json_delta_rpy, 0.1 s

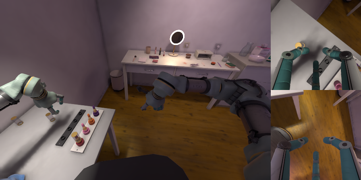R 490 -141 150, 39 7 -92, 43 -90 11, 49, tips 0 -33 146, 28 16 146, -28 17 146. L 576 405 121, 35 12 -93, 75 -63 21, 43, tips 0 30 146, 25 -15 146, -26 -15 146. Base. Camera 110 -10 587, 77 -10 -64, -13 -99 0

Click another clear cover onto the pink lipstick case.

{"right": {"grip": 0.35}, "left": {"position": {"x": 0.0, "y": 16.8, "z": -6.9}, "rotation": {"roll": -1.0, "pitch": 3.7, "yaw": -0.1}}}
